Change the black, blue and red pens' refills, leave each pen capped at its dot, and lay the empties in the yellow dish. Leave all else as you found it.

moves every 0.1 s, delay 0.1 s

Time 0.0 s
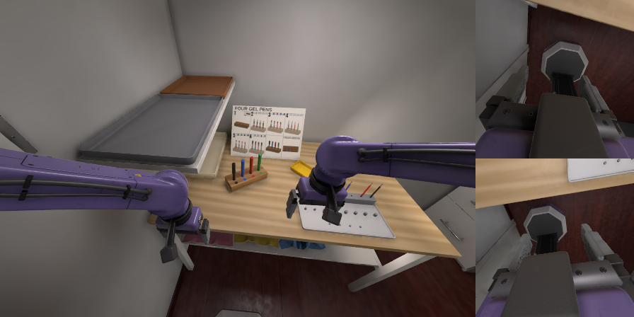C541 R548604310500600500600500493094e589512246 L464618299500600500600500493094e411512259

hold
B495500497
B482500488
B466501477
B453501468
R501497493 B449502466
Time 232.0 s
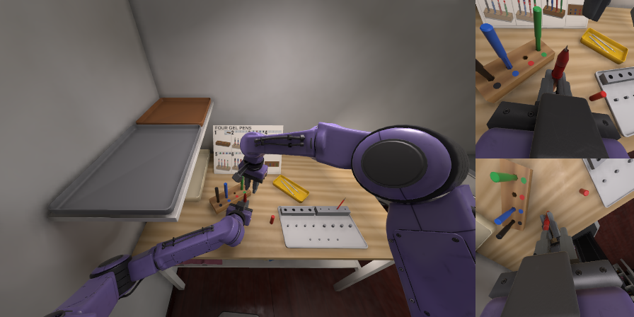C541 R510628351500600499582499443022e549536288 L508655355528550582595500468011e414632279

R492515502
R497514501
R499510500
hold
hold
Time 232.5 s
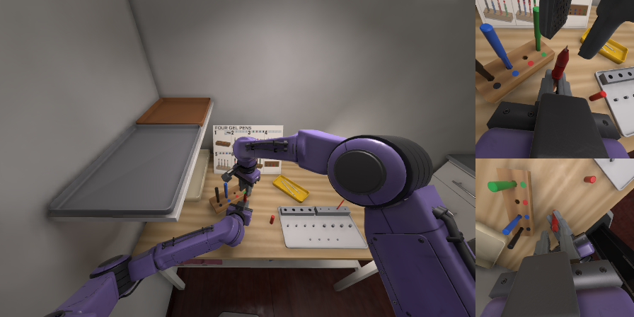C541 R507633352500600500574500433022e546538289 L508655355528550582595500468011e414632279

hold
R500504500
R500509499
R500514499
R500516499
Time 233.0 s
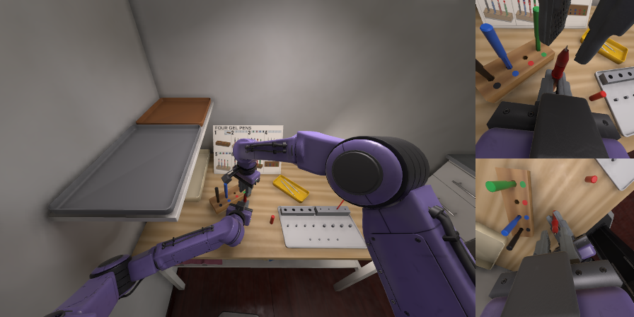C541 R506635352500600500574500433022e545539290 L508655355528550582595500468011e414632279

R501516499
R501513500
R501508500
R500504500
hold
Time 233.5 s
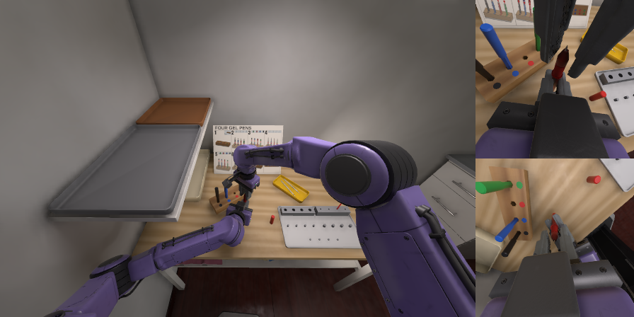C541 R507640352500600500574500433022e545541291 L508655355528550582595500468011e414632279

hold
R500500500500500501478
hold
hold
hold
R500500499500497500500
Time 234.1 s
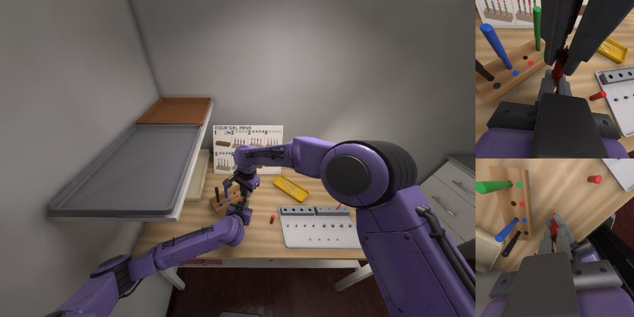C541 R507640352500600500574500433011e545541291 L508655355528550582595500468011e414632279

R500500499500477500500
R500500499500455500500e517506507
R500500500500437500500
R500500500500430500500
R500500500500428500500
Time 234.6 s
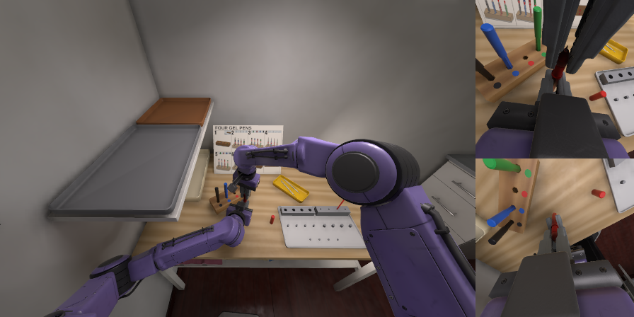C541 R507640352500600500597500476011e551543293 L508655355527549582595500468011e414632279

R500500500500427500500e523515510
R500500499500427500500
R500500499499427500500
R501501500499427500500e520519508
R501500500500427500500
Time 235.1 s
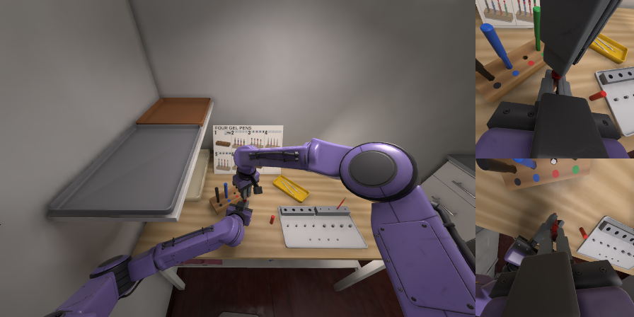C541 R506640352500600500569500572011e559550297 L508655355528550582595500468011e414632279

R500500500500427500500
R500500500500427500500e516519506
R500500499500427500500
R501500500500427500500
R501501500500427500500e513520504
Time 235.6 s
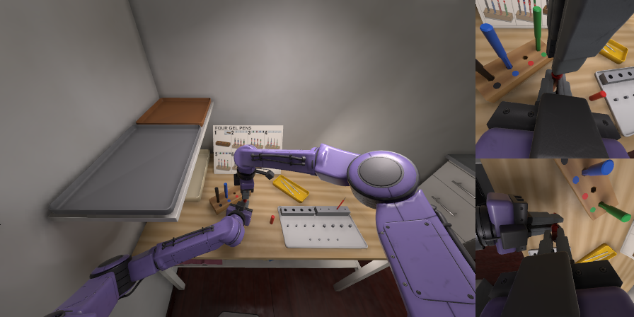C541 R506640352500600500473500596011e566557299 L508655355528550582595500468011e414632279

R501501500500427500500
R500501500500427500500
R500500500500427500500e509520503
R500500500500427500500
R500500500500427500500e508521502
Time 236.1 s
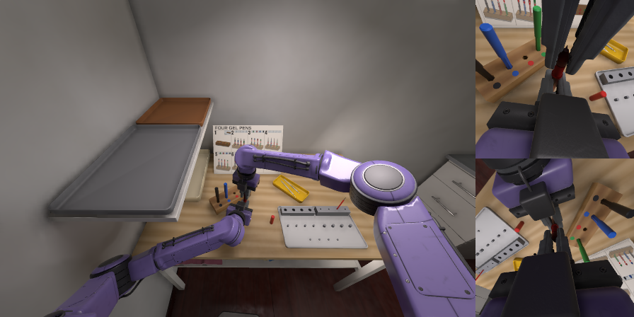C541 R507640352500600500403500525011e570565301 L508655355528550582595500468011e414632279

R500501500500427500500
R500501500500428500500e506520501
R500500500500432500500
R500500500500438500500
R500500500500453500500
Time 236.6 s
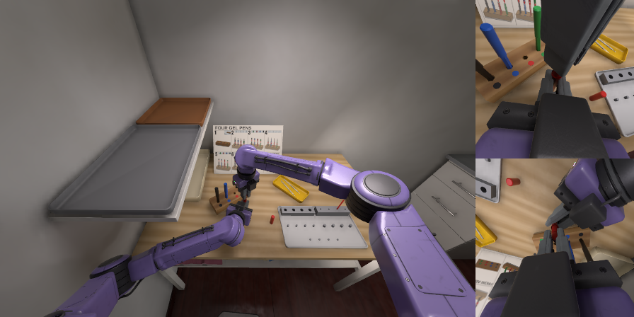C541 R507640352500600500428500431011e572572301 L508655355528550582595500468011e414632279

R500501499500469500514e501510501
R500501500500484500508
hold
R500500500
hold
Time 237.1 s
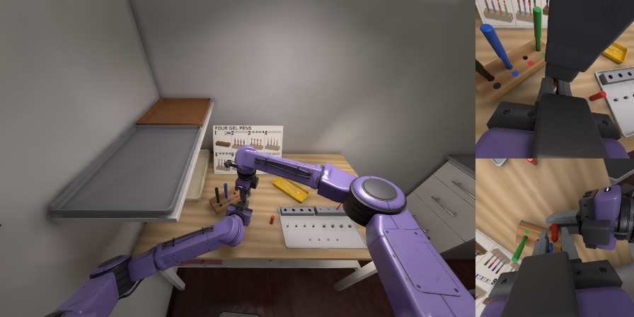C541 R507641352500600500457500409025e573575301 L508656355528550582595500468011e414632279

hold
R500499500500500500504
hold
R500500500500504500500
R500500500500523500500
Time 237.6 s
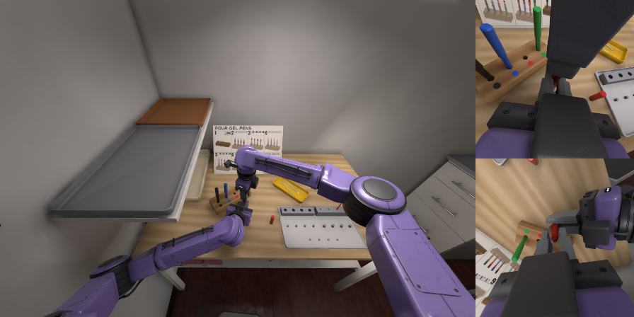C541 R507641352500600500457500409019e573575301 L508656355528550582595500468011e414632279

R500500500500546500500
R500499500500563500500e498486499
R500499499500570500500
R500500499500572500500
R500500500500573500500e494483499
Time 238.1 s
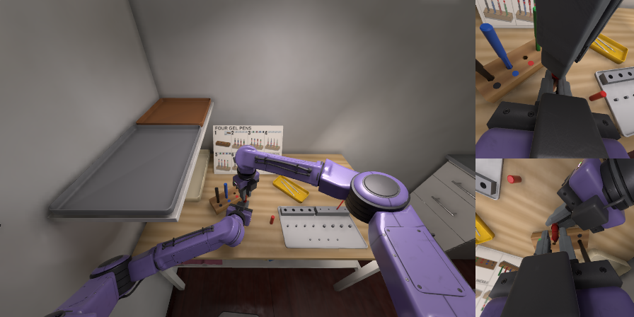C541 R507640352500600500409500459019e571569301 L508656355528550582595500468011e414632279

R500500500500573500500
R500499500500573500500
R500499500500573500500e492480497
R500499500500573500500
R500500500500573500500e490483497
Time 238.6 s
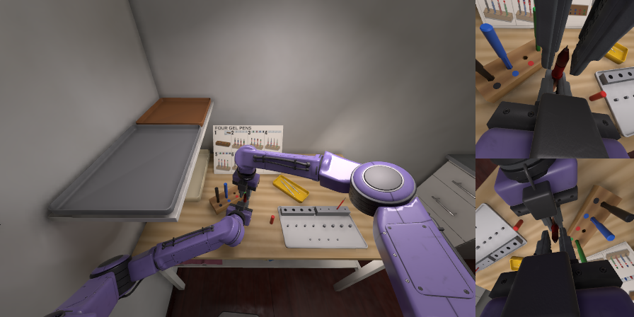C541 R507640352500600500418500558019e568561300 L508655355528550582595500468011e414632279

R500500500500573500500
R500500500500573500500
R500499500500574500500e486482496
R500499500500573500500
R500499500500573500500
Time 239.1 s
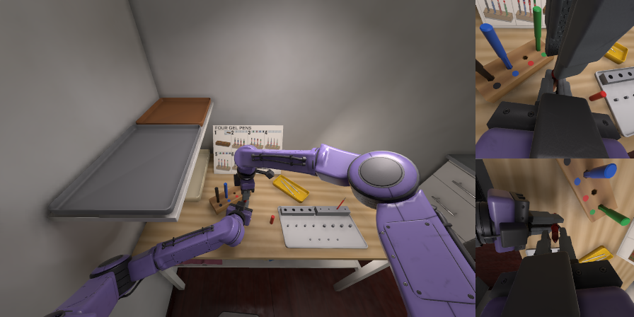C541 R507640352500600500509500600019e563553298 L508655355528550582595500468011e414632279

R501500500500573500500
R500500500500573500500e482484493
R500500500500573500500
R500499500500573500500
R501499500500573500500
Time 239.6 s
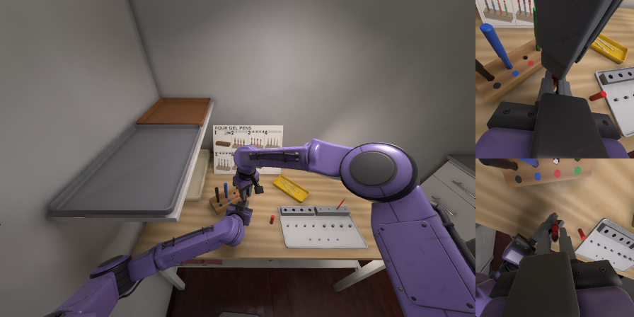C541 R507640352500600500591500542019e555546295 L508655355528550582595500468011e414632279

R500499500500573500500e480489492
R500500500500573500500
R500500500500569500500
R501500500500550500500
R500499500500528500500
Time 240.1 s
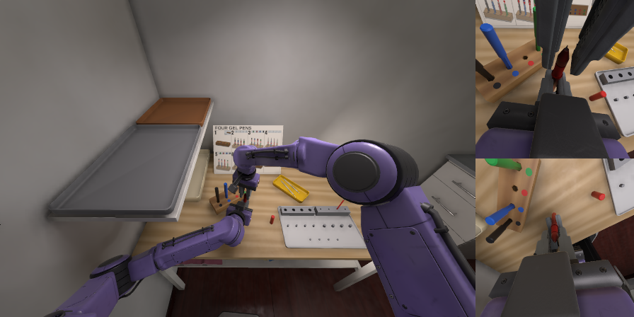C541 R507640352500600500583500445019e546542292 L508655355528550582595500468011e414632279

hold
R500500500
hold
hold
R500500500500499500481
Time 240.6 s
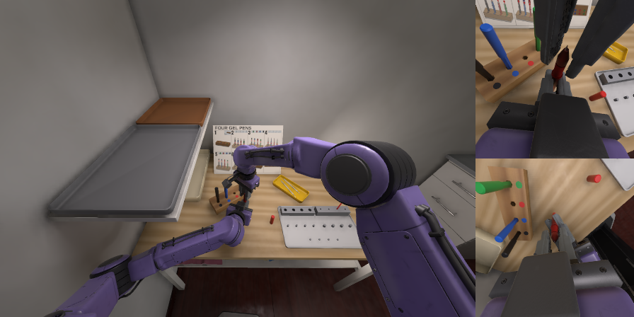C541 R507640352500600500574500432019e545542291 L508655355528550582595500468011e414632279

hold
hold
hold
R500500500500488500500
R500500500500466500500
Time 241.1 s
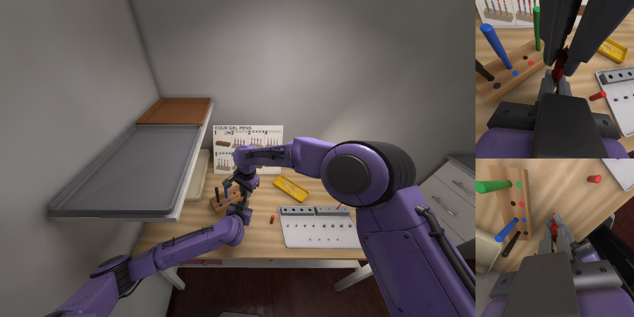C541 R507640352500600500576500435012e546542292 L508655355528550582595500468011e414632279

R500500500500445501500
R500500500500433501500e524510510
R501500500500428501500
R501500500500427500500
R500500500500427500500e523516509
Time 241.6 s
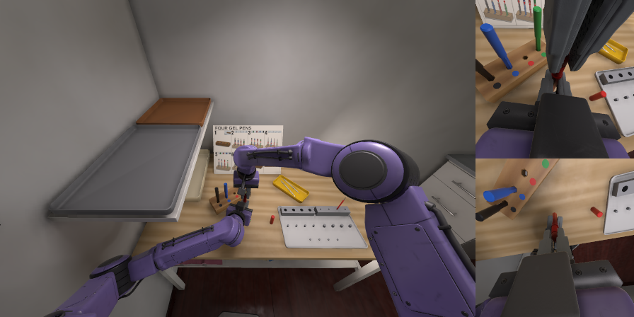C541 R507640352500600500598500518012e554545295 L508656355527550582595500468011e414632279

R500500500500427500500
R500500500500427500500
R500500500499427500500
R500500500499427500500e518519506
R500500499499427500500
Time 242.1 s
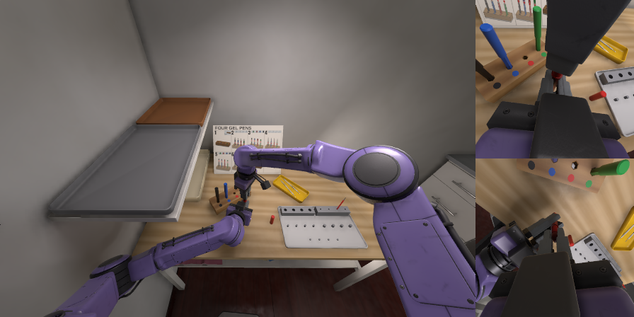C541 R507640352501600500534500594012e561552298 L508655355528550582595500468011e414632279

R500500499500427501500
R500500500500427501500
R500500500500427500500e513520504
R500500500500427500500
R500500500500427500500
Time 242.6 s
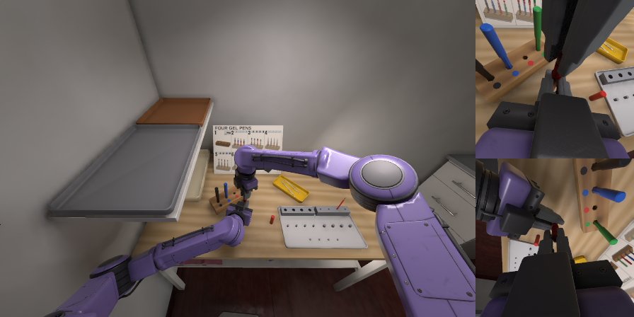C541 R507640352500600500436500577012e567560300 L508655355528550582595500468011e414632279

R500500500499427500500e509520503
R500500499499427500500
R500500499500427500500e508521503
R500501500500427500500
R500501500500427500500
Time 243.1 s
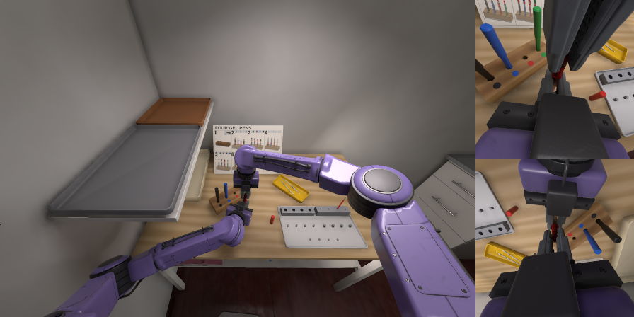C541 R507640352500600500401500483012e571568301 L508655355528549582595500468011e414632279

R500501500499430500500e504519501
R500500500500434500500
R500500500500446500500
R500500499500461500500
R500500499500477500515
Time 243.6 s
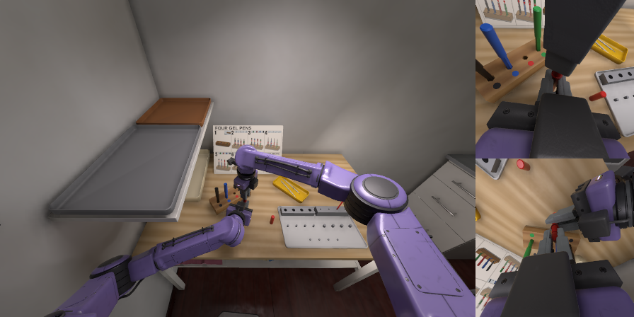C541 R507640352500600500449500414012e572574301 L508656355528550582595500468011e414632279

R500500499500489500508
R500500500
hold
R500500500500512500500e500501500
R500500500500535500500
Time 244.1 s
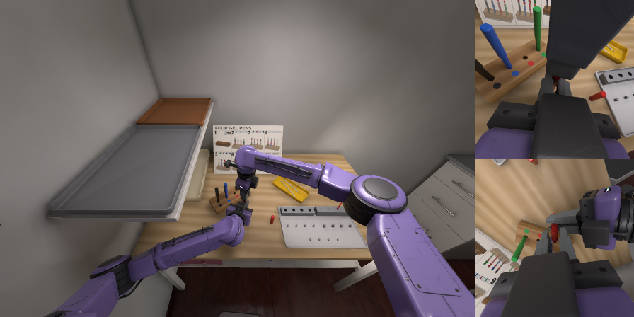C541 R507640352500600500455500411020e573574301 L508656355528550582595500468011e414632279

R500500500500556500500
R500499500500568500500e497484499
R500500500500572500500
R500500500500573500500
R501500500500573500500e493481499
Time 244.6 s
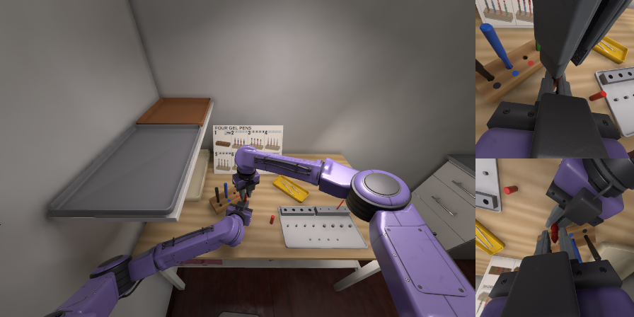C541 R507640352500600500402500479020e571568301 L508655355528550582595500468011e414632279

R501499500500573500500
R500499500500573500500e493483498
R500499500500573500500
R500500500500573500500
R500500500500573500500e490483497
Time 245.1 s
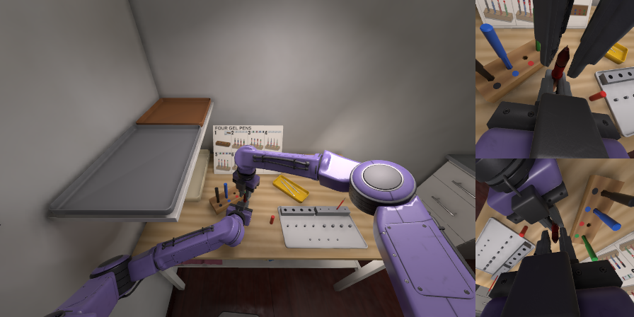C541 R507640352500600500432500574020e568560300 L508656355528550582595500468011e414632279

R500500499500573500500
R500499500500573500500
R500499500500573500500e486482495
R500499500500573500500
R500500500500573500500
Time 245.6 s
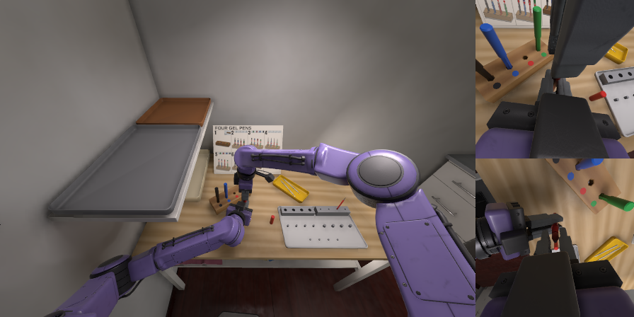C541 R506640352500600500529500596020e562553298 L508655355528550582595500468011e414632279

R501500500500573500500e483484494
R500500500500573500500
R500499500500573500500
R500499500500573500500
R500499500500573500500e480487492
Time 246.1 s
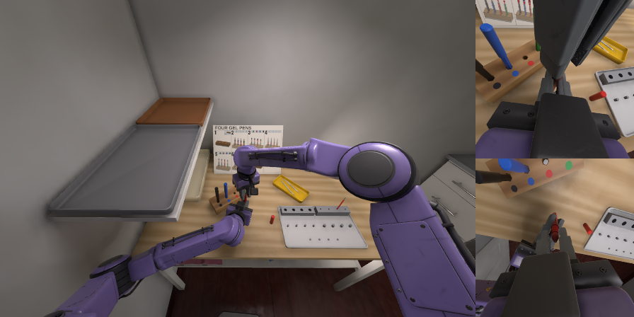C541 R506640352500600500597500523020e554545295 L508655355528550582595500468011e414632279

R500499500500573500500
R501500500500573500500
R501499500500560500500
R500498500500538500500
R500497500
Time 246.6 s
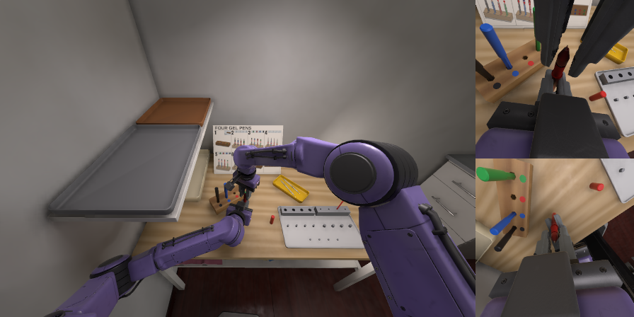C541 R507640352500600500577500437020e546542292 L508655355528550582595500468011e414632279

hold
hold
hold
R500500500
hold
R500500500500500500480
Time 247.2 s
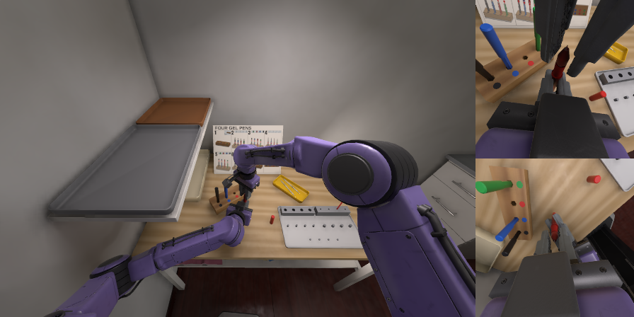C541 R507639352500600500574500433020e546541291 L508655355528550582595500468011e414632279

hold
hold
hold
R500500500500496500500
R500500500500477500500
R500500500500455500500e517506507
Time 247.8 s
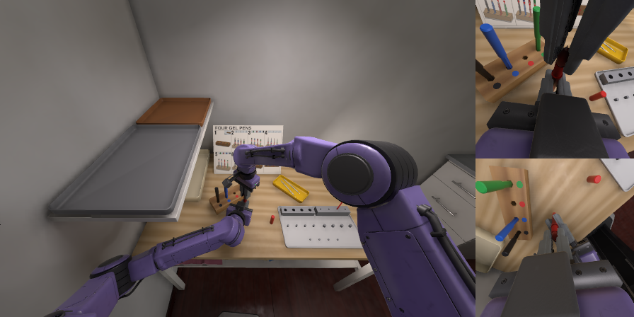C541 R507639352500600500576500435012e546542292 L508655355528550582595500468011e414632279

R500500500500437501500
R500500500500430501500
R500500500500428501500
R500500499500427500500e523515509
R500500499500427500500
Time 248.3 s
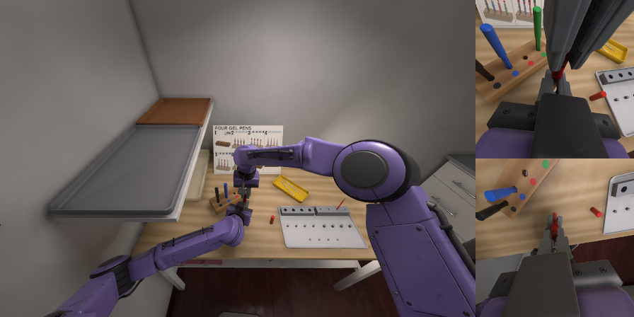C541 R506640352500600500598500518012e555546295 L508656355527550582595500468011e414632279

R500500499500427500500
R500500500499427500500
R500500500499427500500e518520507
R500500500499427500500
R500500500499427500500
